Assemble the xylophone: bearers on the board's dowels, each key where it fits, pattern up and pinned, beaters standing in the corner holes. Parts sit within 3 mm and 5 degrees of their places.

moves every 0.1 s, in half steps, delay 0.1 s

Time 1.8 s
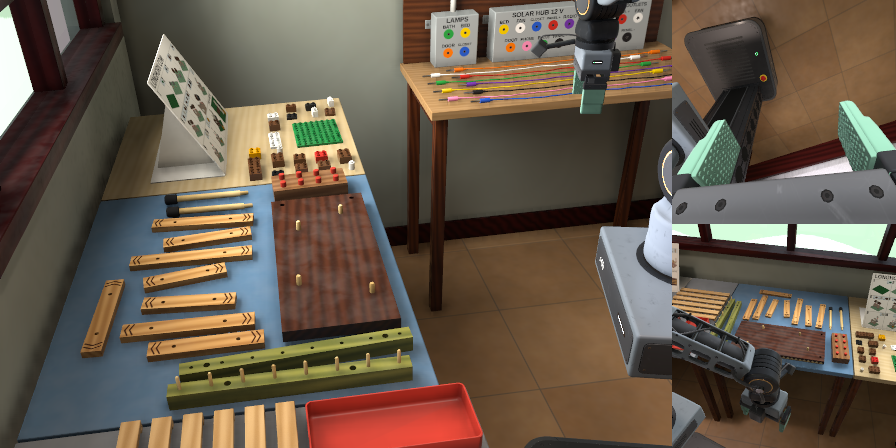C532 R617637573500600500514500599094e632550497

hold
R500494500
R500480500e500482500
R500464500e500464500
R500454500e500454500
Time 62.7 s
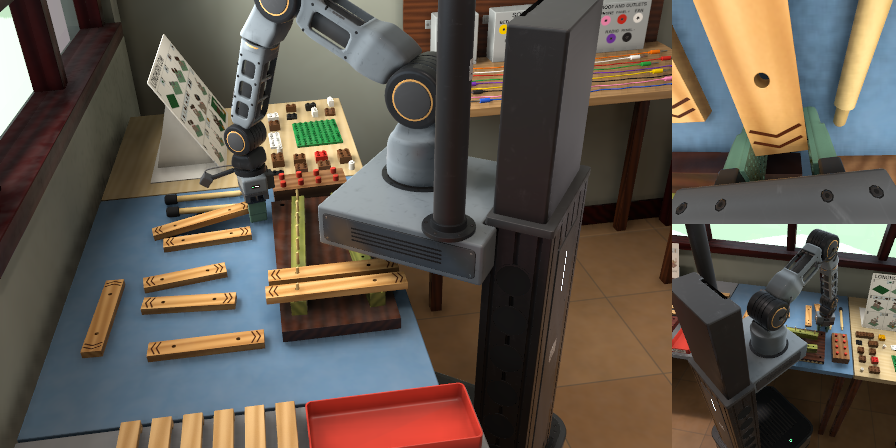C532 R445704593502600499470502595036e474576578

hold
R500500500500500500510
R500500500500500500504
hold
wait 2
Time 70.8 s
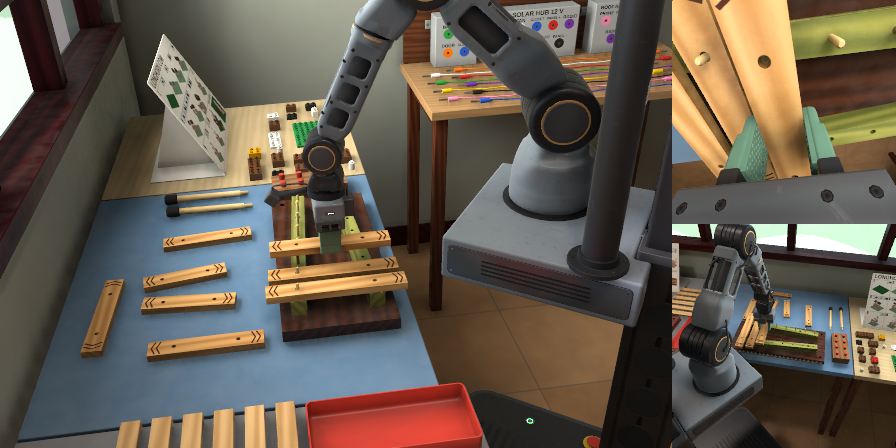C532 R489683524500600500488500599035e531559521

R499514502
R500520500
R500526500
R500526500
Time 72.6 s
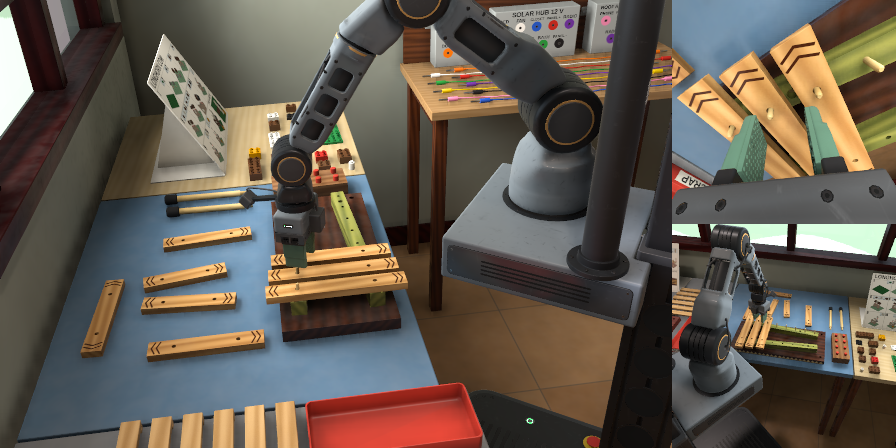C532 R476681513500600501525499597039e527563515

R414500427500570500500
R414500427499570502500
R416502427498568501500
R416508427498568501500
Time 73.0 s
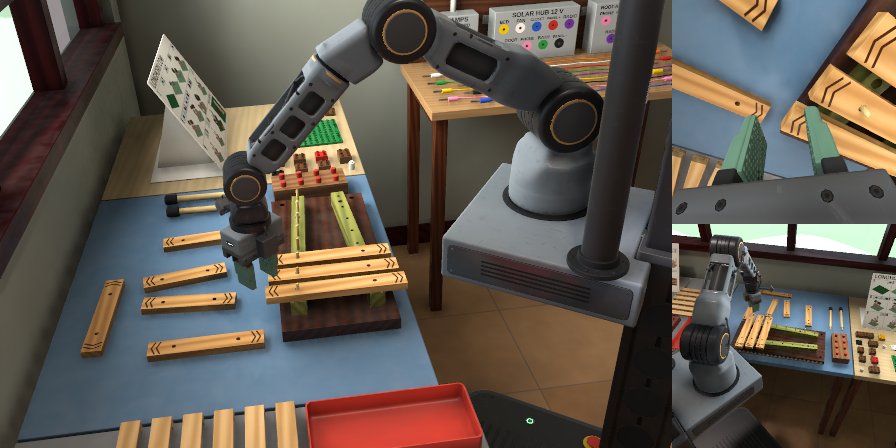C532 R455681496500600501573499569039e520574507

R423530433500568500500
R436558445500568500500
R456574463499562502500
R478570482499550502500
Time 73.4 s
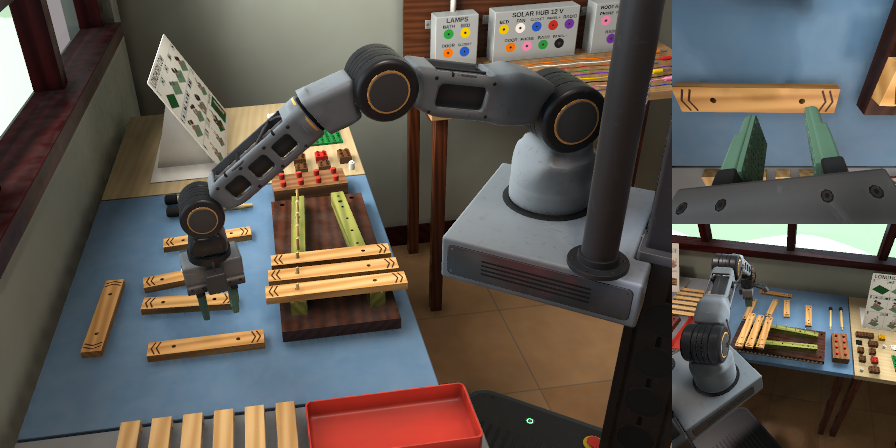C532 R441689483501600501596499527039e512593500

R493550494499532502500
R498526499
R499506502499504502500
hold
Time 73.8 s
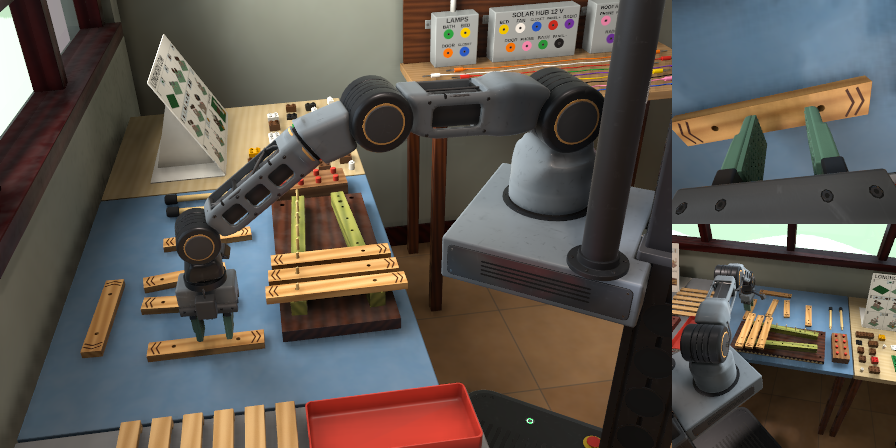C532 R439698481500600501600499508039e510605498

hold
B503500500
B512500500
B524500500
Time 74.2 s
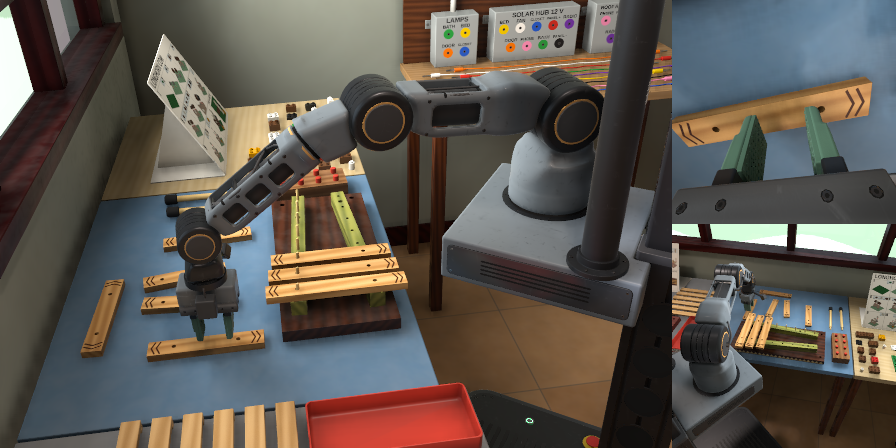C532 R438698482500600501600500507039e510605499

B537500499
B548500499
B557500499
B563500499
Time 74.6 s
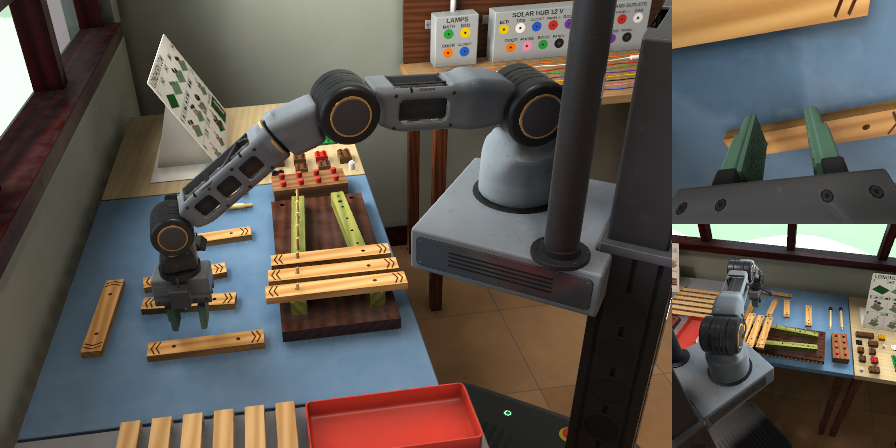C532 R424698490500600501600500507039e498605506

B566500499
B566500499
R500500500 B564500499
B559500499
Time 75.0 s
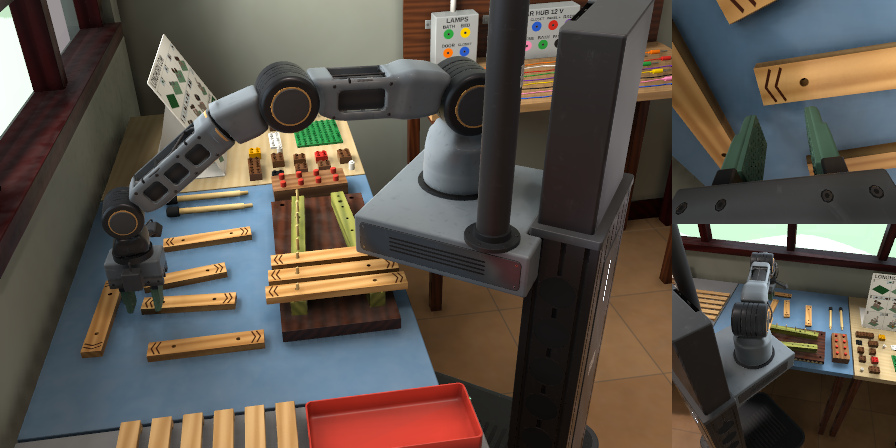C532 R400698505500600501600500507039e475605520

B551500499
B541500500
B529500500
B516500500
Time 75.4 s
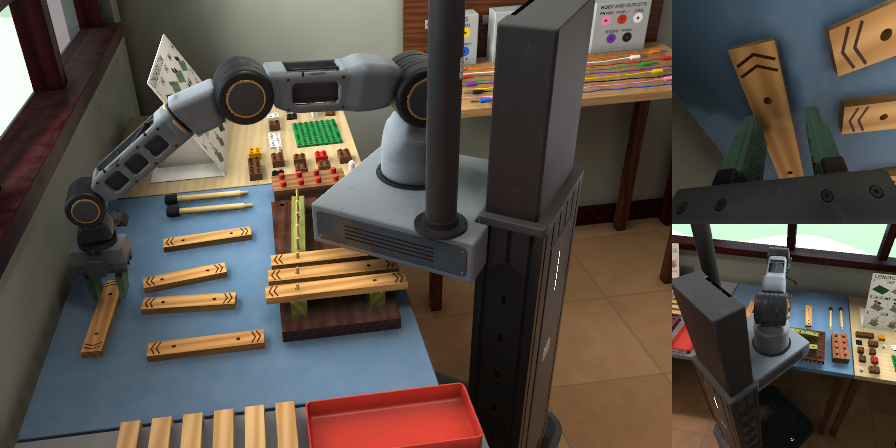C532 R383698515500600500600500507039e456605531

hold
hold
hold
hold
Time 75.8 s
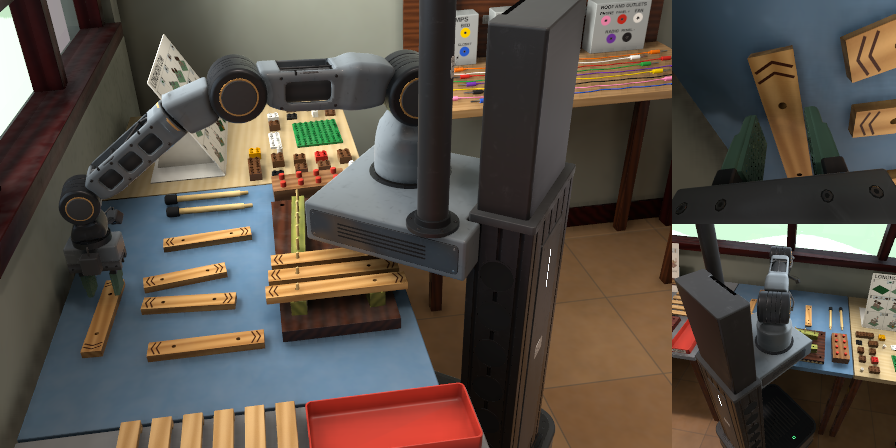C532 R381698516500600501600500507039e452605533

hold
hold
R502506492500500500507
R504512486498498499500
R505522491
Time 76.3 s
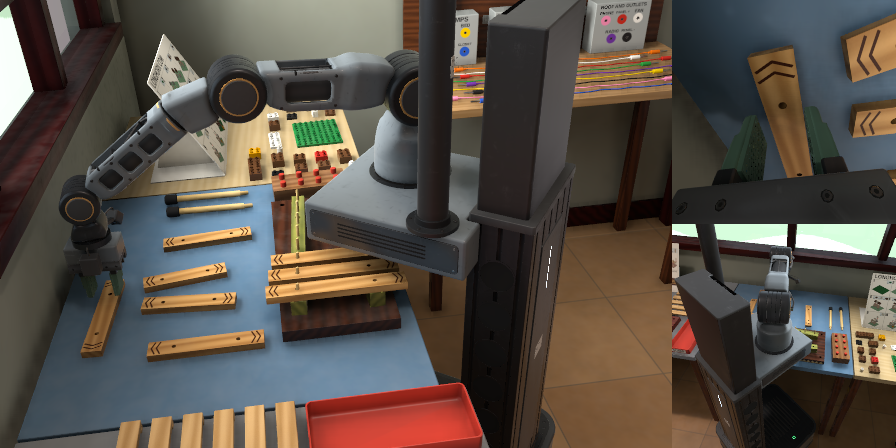C532 R381698516500600501600500507039e452605533

R501526498
R500526500
R500522500
R500512500
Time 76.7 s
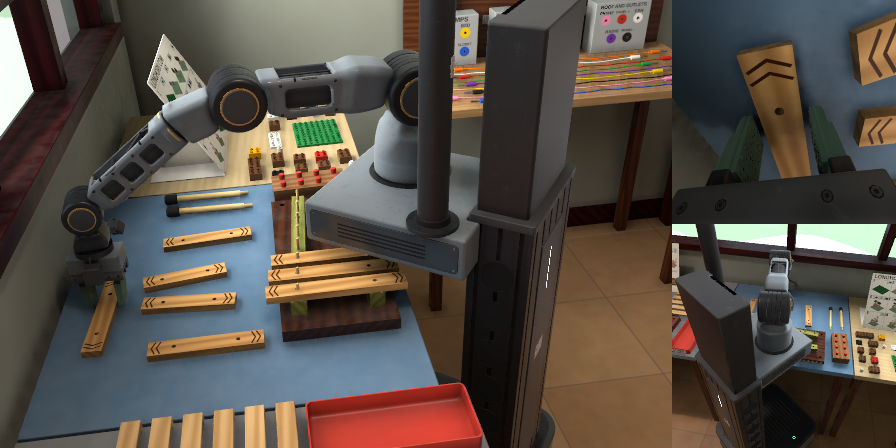C532 R382703515500600500600500508046e452609532

hold
R500500500
hold
R500500500500500500460
R500500500500500500460
R500500500500500500460
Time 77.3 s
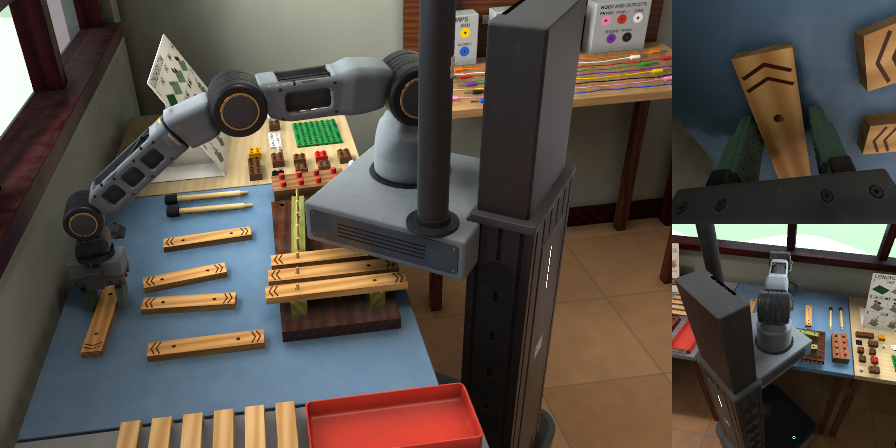C532 R382705514500600500600500508046e452611532

hold
R500498500500500500460
R502498501500500500490
R500498500500500500490
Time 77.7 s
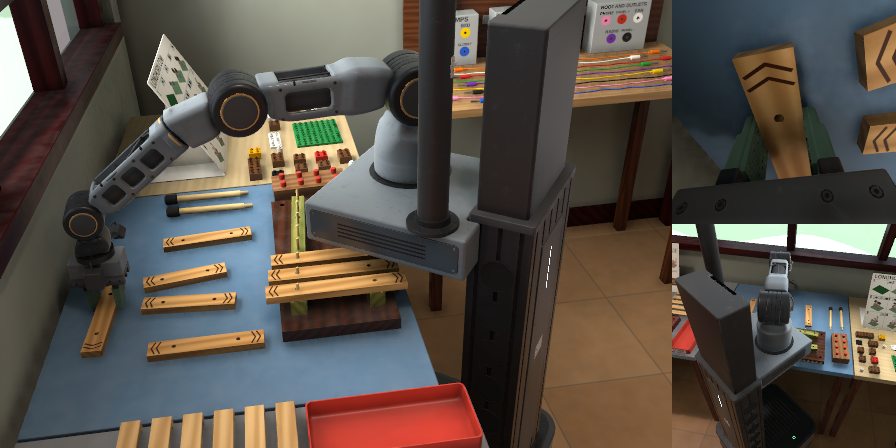C532 R382705514500600500600500508035e452611532

R500492500500500500490
R501480502500496500500
R510456509500480500500
R521436520500460500500
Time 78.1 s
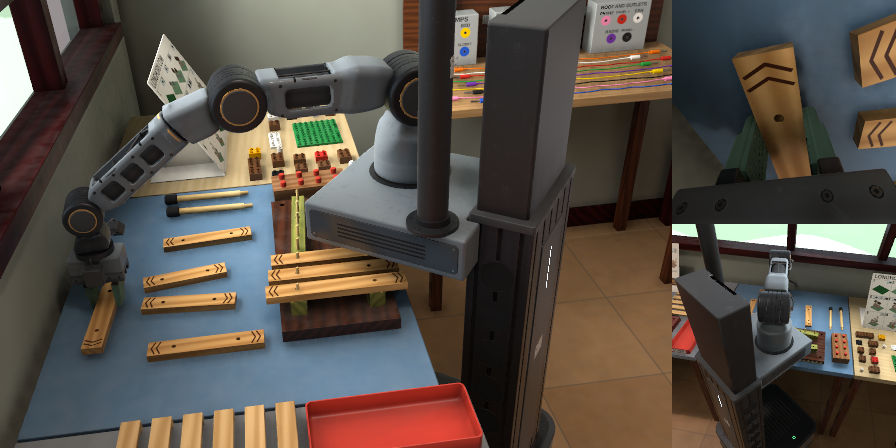C532 R382702515500600500599500510035e452609532

R540430536500446500500
R559440551500442500500
R569454560500440500500
R574466564501440498500
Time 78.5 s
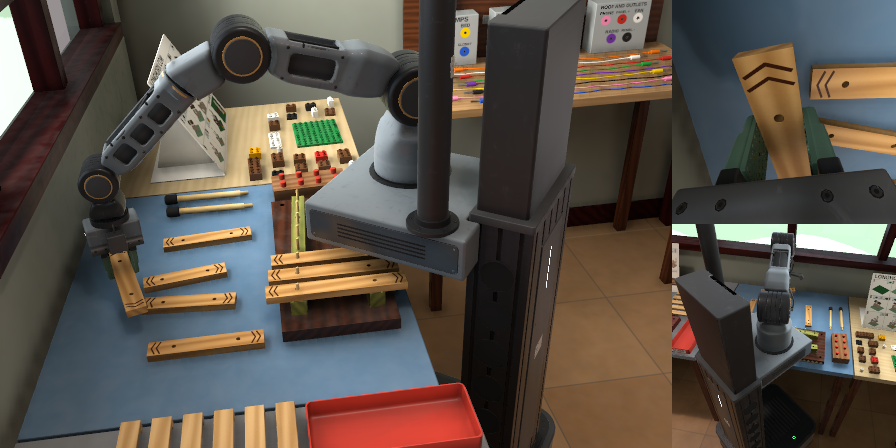C532 R391689523499600500588501547035e456588536

R575474566501438498500
R577480568501438498500
R577486568501438498500
R577490567501440498500
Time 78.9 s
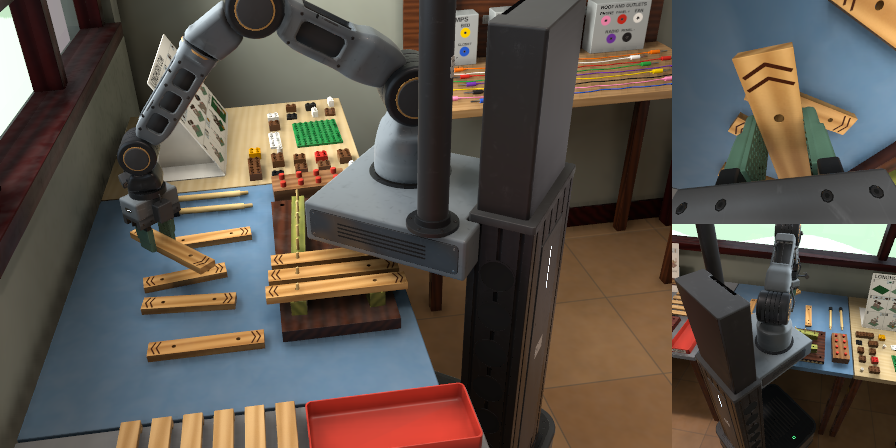C532 R407684537500600500560500580035e463572543

R577492568500440500500
R577492568500440500500
R577494568501440498500
R574498564501442498500
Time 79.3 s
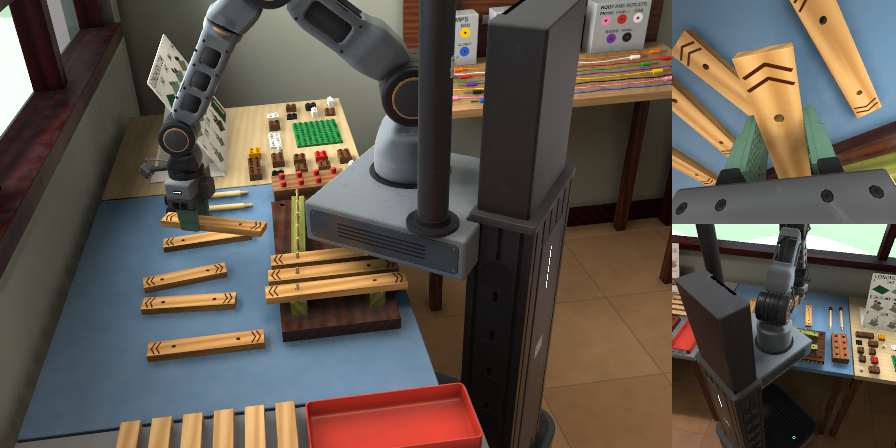C532 R421682549500600499525501597035e470562550

R561500552501452498500
R543500539500466500500
R523498521502482501500
hold
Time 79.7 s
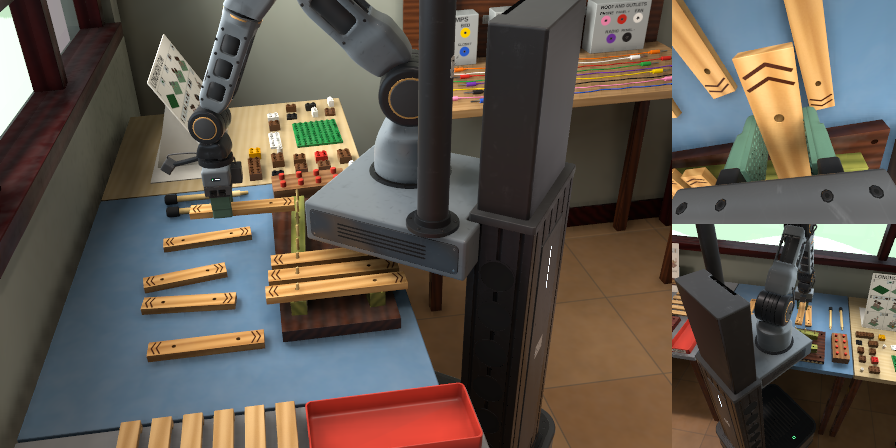C532 R435681560500600499489501599035e475557556

R500500500501498498500
hold
hold
hold
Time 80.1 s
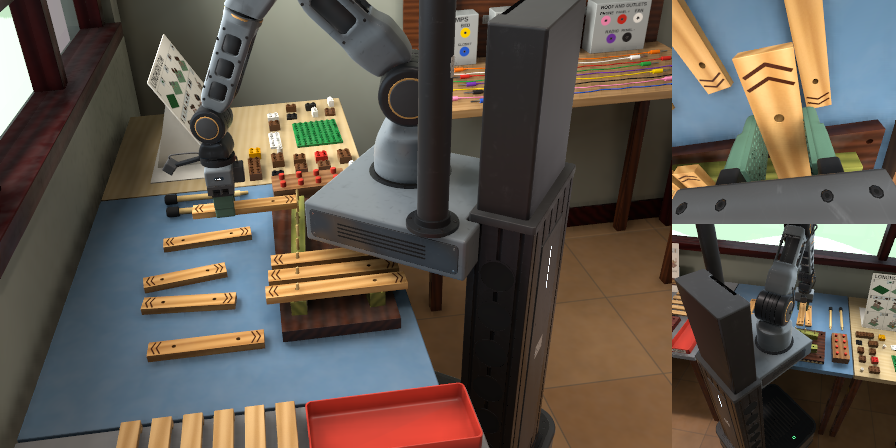C532 R435681561501600500488500599035e476557556

B492500500
B479500500
B464500501
B452500501
